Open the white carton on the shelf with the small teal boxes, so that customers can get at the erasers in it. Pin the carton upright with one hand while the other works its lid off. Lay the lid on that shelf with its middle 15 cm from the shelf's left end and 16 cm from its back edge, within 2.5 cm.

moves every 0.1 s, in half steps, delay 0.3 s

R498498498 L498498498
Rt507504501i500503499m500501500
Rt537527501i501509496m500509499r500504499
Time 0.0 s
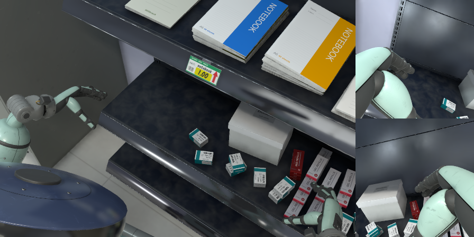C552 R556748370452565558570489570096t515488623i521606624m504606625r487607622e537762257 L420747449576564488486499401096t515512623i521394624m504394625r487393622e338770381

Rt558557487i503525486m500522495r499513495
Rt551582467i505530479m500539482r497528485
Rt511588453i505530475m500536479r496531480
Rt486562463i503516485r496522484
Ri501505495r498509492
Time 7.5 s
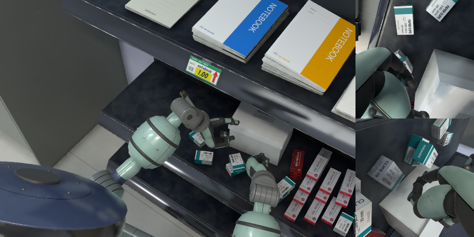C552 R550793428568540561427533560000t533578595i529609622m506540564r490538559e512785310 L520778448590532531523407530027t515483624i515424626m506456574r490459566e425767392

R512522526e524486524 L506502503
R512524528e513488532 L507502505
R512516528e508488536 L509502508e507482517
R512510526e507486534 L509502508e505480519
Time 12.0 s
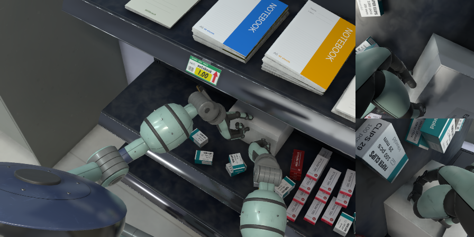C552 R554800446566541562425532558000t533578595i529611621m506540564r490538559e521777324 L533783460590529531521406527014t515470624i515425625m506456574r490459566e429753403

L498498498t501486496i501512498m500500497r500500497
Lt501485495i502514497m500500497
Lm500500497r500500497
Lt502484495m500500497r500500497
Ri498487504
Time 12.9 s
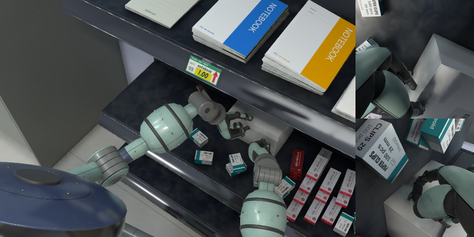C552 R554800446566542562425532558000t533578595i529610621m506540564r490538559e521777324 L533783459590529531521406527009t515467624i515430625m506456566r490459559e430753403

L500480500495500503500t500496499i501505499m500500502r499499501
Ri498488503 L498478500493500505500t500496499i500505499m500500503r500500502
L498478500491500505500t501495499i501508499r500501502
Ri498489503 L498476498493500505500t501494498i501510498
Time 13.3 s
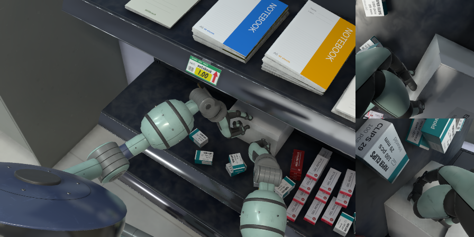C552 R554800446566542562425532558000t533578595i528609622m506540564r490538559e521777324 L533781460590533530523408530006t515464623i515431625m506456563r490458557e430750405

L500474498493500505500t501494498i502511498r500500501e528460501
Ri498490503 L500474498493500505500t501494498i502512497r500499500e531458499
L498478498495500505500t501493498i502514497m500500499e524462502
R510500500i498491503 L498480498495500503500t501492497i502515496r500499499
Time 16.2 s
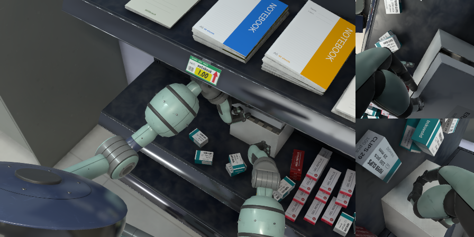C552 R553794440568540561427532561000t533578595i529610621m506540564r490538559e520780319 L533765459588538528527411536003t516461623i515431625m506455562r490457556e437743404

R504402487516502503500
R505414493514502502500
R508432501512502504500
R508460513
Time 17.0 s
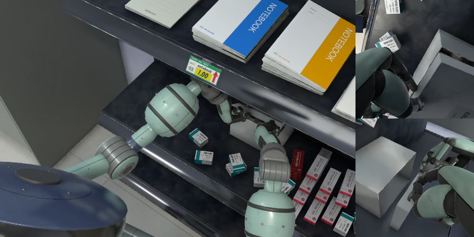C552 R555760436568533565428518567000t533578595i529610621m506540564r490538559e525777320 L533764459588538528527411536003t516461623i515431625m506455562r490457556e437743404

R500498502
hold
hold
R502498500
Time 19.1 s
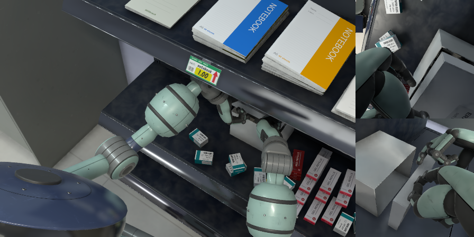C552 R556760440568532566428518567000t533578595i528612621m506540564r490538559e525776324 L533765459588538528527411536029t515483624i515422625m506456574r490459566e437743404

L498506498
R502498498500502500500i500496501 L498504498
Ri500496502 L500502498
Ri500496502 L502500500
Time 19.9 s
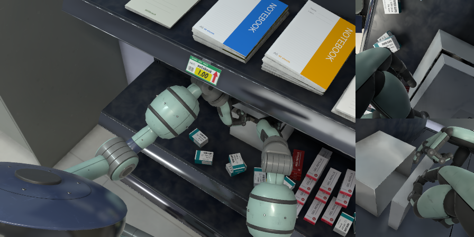C552 R556760440568532566428518567000t533578595i529610621m506540564r490538559e525775324 L533767459588538528527411536028t515483624i515423625m506456574r490459566e437744403

L496498497
Lt500497500i500504500
Lt500495500i500505500
Li500505500
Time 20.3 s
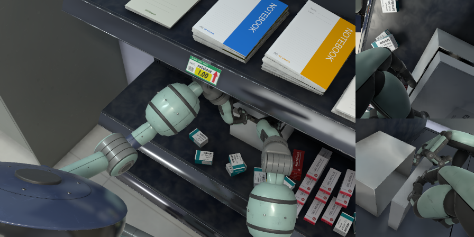C552 R556760440568532566428518567000t533578595i529610621m506540564r490538559e525775324 L534767460588538528527411536028t515483624i515423625m506456574r490459566e437742405

Lt500496500i500501500
Ri499498501 Lt500496500
Lt500496500
Lt500496500
Lt500496500
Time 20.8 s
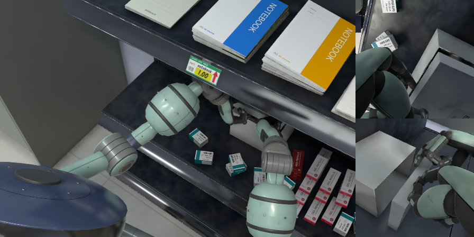C552 R556760440568532566427517567000t533578595i529609621m506540564r490538559e525775324 L534767460588538528527411536022t515478624i515427626m506456574r490459566e437742405

Lt500496500
Lt500496500
Lt500496500
hold
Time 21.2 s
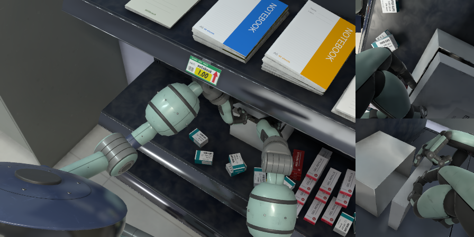C552 R556760440568532566427518567000t533578595i529610621m506540564r490538559e525775324 L534767460588538528527411536017t516473624i515426626m506456574r490459566e437742405

Lt500497500
Lt500496500
Lt499499499i500503499
Lt500495498i501508499m500500499r500500499
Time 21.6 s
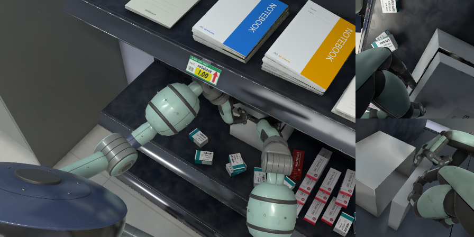C552 R556760440568532566428518567000t533578595i529610621m506540564r490538559e525775324 L534767460588538528527411536013t516469625i515426626m506456574r490459566e437742405

Lt500494498i501510499m500500497r500500497
hold
Lt501493498m500500497r500500497
Li501508498m500500497r500500497
Lt501492498m500500497
Li501509498m500500497r500500497
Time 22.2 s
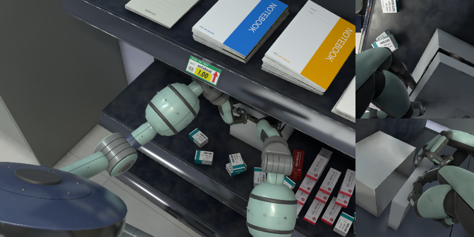C552 R556760440568532566427518567000t533578595i529610622m506540564r490538559e525775324 L534767460588538528528411536011t515468624i515428626m506456571r490459563e437742405

Lm500500497r500499497
R499498492 Lt501491497i501510498m500500497
R496494475 L497498495m500500497r500499497
R491490458i499500500 L489494494t501490497m500500497r500499498
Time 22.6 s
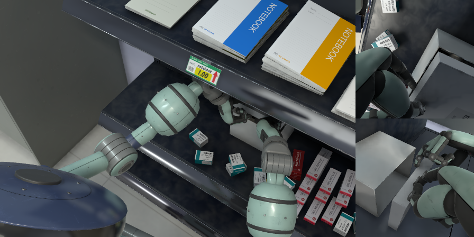C552 R556760440568532566427518567000t533578595i529610621m506540564r490538559e525775324 L534767460588538528527411536011t515468624i515428625m506456567r490459560e437742405

R489488443i501502499e506510464 L478488496502498500500i501511498m500499498e500502498
R491488434e510508453 L469484503r500499499e496506499
R496488426 L460484510
R499488421 L448484520t500489497i501512498
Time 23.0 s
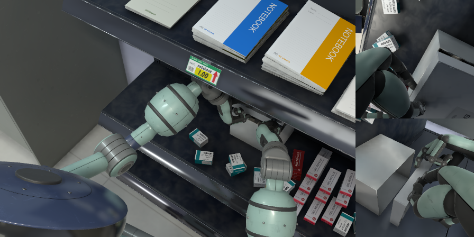C552 R555759434569532565428517567000t533578595i528608622m506540564r490538559e525777320 L532766460588538528528411536011t516468624i515428625m506456563r490458556e436743405

R501488417 L439488527500498498500t501489497
R504488426 L428490533502496498500t501488497e453512529
R503492444 L419494539i502512497e442510535
R501496468 L412500544502498498500t501487496i502513497e443510529
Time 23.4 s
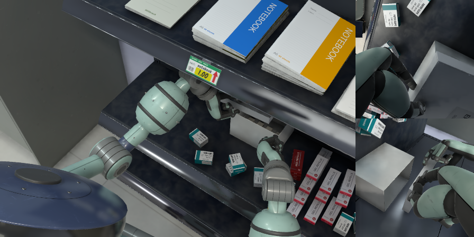C552 R554757418569532565428518567000t533578595i529610621m506540564r490538559e527779307 L523763464588538529527411536011t516468624i515428625m506455563r490457556e432747406

R500496486 L412504544502496498500t501486496i502514497e446512522
L412508544502496498500
L410514544502496500500i502514497
L410518544502496500500t501486495
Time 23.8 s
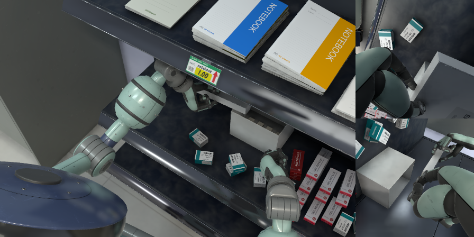C552 R555755407569532565428517567000t533578595i529610621m506540564r490538559e528780296 L505763473587537532525410535011t516468624i515429625m506455563r490457556e419751411

L412522542502496498500t501485495i502515496
L412528540502496498500i502516496
L412530540504494499500
L415536539
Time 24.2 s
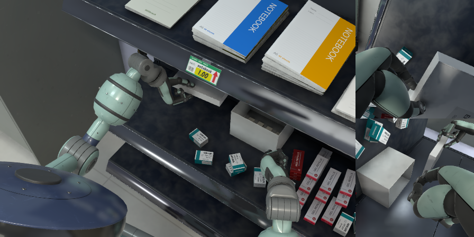C552 R555755407569532565428518567000t533578595i529610621m506540564r490538559e528780296 L485767483586536535524409535010t516467624i515429625m506455563r490457556e407756414

L415542535502496498500t500484495i502516496
L418550531502494498500
L423558528
L433558524502498500500
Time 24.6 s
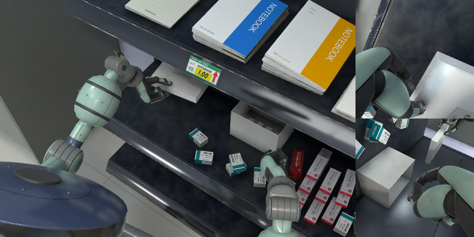C552 R555755407569532565428518567000t533578595i529610621m506540564r490538559e528780296 L466774493586535539522408534010t516467624i515429625m506455563r490457556e395759414

L445558517502498500500t501488496i502512497
L456556511t501494498i501507499m500500502r500500501
L468550507t500501501i500499501m500501503r500501503
L479542503t500502501i500499501m500501503
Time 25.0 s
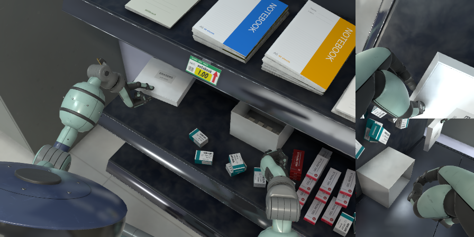C552 R555755407569532565428518567000t533578595i529610621m506540564r490538559e528780296 L451787499585534541521408533006t515464624i515431625m506455563r490457556e386763412

L486534502t499507503i499497502m500501510r500502509
L490526500t499502502i499500501r500502508
L494518499t499501502i499501501
Lt500496500i500504500
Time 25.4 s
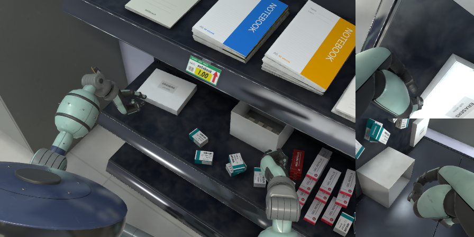C552 R555755407569532565428518567000t533578595i529610621m506540564r490538559e528780296 L444798501585534541521408533000t516459622i516437624m506456566r490458559e383764410

Lt500495500i500504500
Li500505500
Lt500497500i500505500
Li500505500
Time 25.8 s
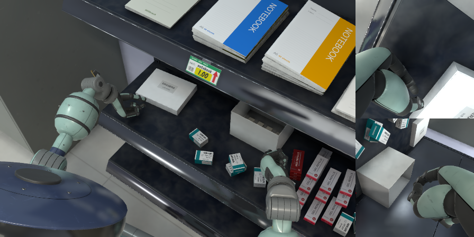C552 R555755407569532565428518567000t533578595i529610621m506540564r490538559e528780296 L443802501585534541521408533000t515460624i515438625m506456574r490460566e383765410

R493502503500500502500 L498496498502500500500t500508500i500499500
R483508516499502508500 L496492497504502501500t500512500i499495500
R470516534497506516500 L492488497506502501500t500514500i499491500
R455526550495508521500 L490486498510504502500t500513500i499489500
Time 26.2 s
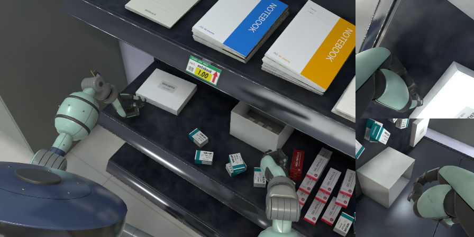C552 R555755407569532565428517567000t533578595i529610621m506540564r490538559e528780296 L443802501585534541521408533000t515457624i516443626m506456574r490460566e383765410

R444532560494508527500 L488484502514504502500t500512500i500488500
R436536567493508531500e462502575 L485480506516506503500t500512500i500488500
R434536572493510533500e490490563 L480480509518506503500t500512500i500488500
R436538573493510533500e509480556 L478482513520508503500t500512500i500489500
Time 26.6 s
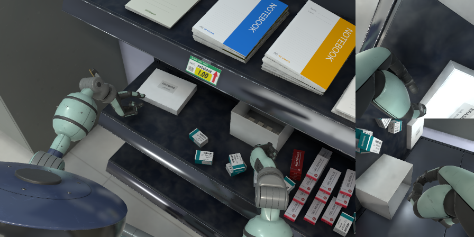C552 R547761416567543561429510570000t533578595i529610621m506540564r490538559e522782305 L442800501585533541523406527013t515473624i515433626m506456574r490460566e381766409

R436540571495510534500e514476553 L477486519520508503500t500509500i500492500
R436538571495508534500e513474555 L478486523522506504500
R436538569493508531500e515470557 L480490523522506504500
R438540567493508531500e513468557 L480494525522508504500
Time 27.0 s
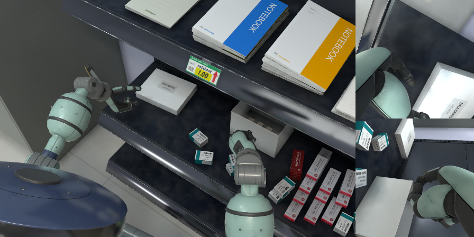C552 R533770432558562553434497575000t533578595i529610621m506540564r490538559e517781319 L438796504587529541526404512035t515487625i515419626m506456574r490460566e377766408

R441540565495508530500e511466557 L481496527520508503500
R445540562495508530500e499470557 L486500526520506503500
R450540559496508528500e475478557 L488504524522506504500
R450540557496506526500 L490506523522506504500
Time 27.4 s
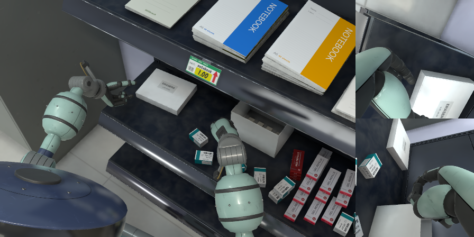C552 R519780447545577545442487580000t533578595i529610621m506540564r490538559e520775330 L433794510588525540529404495039t515491625i515416626m506456574r490460566e375765409

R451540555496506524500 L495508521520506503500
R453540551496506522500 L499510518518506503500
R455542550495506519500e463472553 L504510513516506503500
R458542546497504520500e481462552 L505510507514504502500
